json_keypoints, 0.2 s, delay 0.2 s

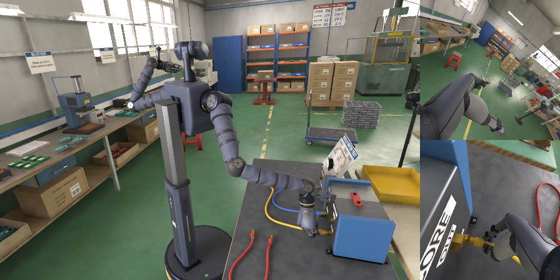R 200 -720 55, 46 -6 -89, -83 -39 -40, 6, tips 14 29 124, 25 49 125, 8 52 126, -10 41 56, -22 42 51. L 225 435 712, 87 -40 -31, -40 -91 4, 96, tips 15 12 123, 21 -106 124, 4 -106 125, -13 -107 122, -28 -104 102. Base. Camera -612 -1141 867, 51 77 -38, 82 -57 -6
{"right": {"points": [145.1, -712.0, 161.8, 210.9, -714.7, 60.6, 189.1, -724.8, 50.2], "thumb": [13.6, 29.2, 124.4], "index": [24.6, 48.9, 125.3], "middle": [7.7, 51.7, 125.8], "ring": [-9.8, 41.3, 56.5], "little": [-21.9, 41.8, 51.1]}, "left": {"points": [120.7, 483.0, 748.4, 201.3, 382.4, 714.3, 248.0, 488.4, 709.4], "thumb": [15.0, 12.0, 123.1], "index": [21.1, -105.6, 124.2], "middle": [4.0, -106.2, 125.3], "ring": [-12.6, -106.9, 121.5], "little": [-28.2, -104.4, 102.2]}, "base": [0.0, 0.0, 0.000]}

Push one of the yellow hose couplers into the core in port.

{"right": {"points": [146.8, -708.1, 161.7, 210.8, -712.3, 59.9, 194.3, -720.2, 51.7], "thumb": [19.1, 63.2, 110.4], "index": [18.4, 32.7, 117.2], "middle": [4.4, 34.3, 115.9], "ring": [-9.9, 42.3, 56.0], "little": [-21.6, 41.8, 51.0]}, "left": {"points": [123.5, 480.7, 749.1, 204.0, 380.2, 714.6, 250.7, 486.2, 709.8]}, "base": [0.1, 0.0, 0.001]}
